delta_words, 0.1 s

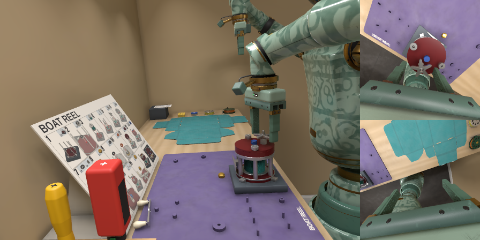R 276 -12 1112, 0 100 0, 19 0 98, 110. L 206 209 610, 0 100 0, -29 0 96, 68. Base. Camera 358, -2 24 97, 100 10 0

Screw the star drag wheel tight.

R right 0 L right 0 tipaway 0 B500500500
